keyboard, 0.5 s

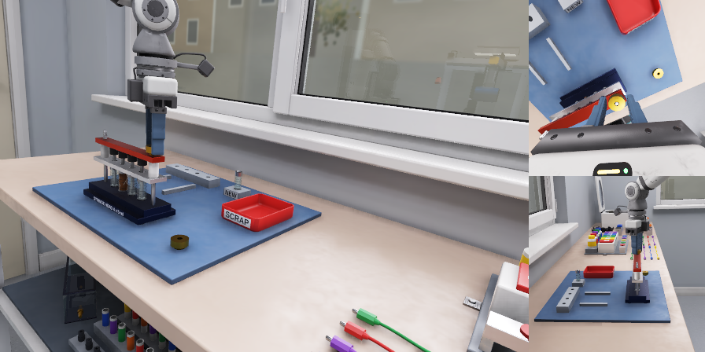R -187 129 623, 0 100 0, 48 0 -88, 36. Base. Camera 284, 3 26 97, 99 -10 0

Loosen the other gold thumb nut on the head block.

> x36
